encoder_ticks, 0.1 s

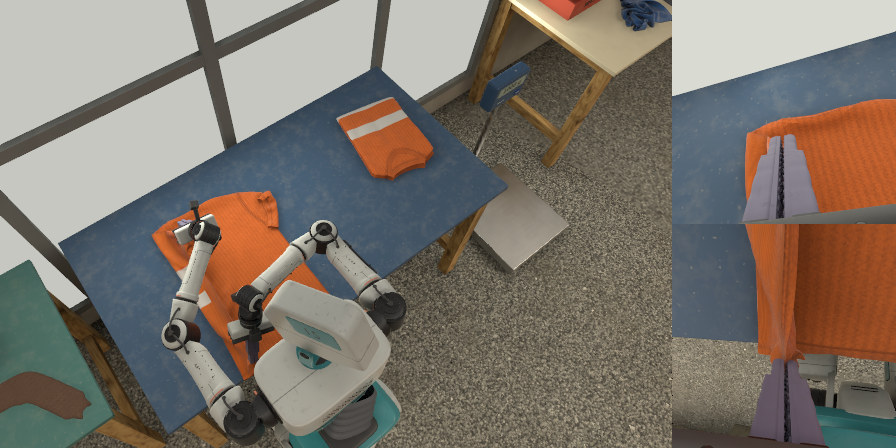R joints 86 4 -83 108 -79 79 114, 238 120 79, -29 27 -92, -22 -95 -21, 2. L joints 82 6 -69 61 -146 78 46, 741 60 146, 72 9 -69, -2 -99 -16, 2. Torso joints 271. Base. Camera -229 217 1684, 37 -32 -87, -62 -79 3
3024,2095,1109,3271,1152,2943,3340,2,2984,2115,1259,2742,385,2938,2573,2,271,0,0,2048

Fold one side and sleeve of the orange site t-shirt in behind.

3024,2108,1106,3291,1142,2941,3333,2,2990,2098,1233,2723,392,2924,2583,0,271,0,0,2048
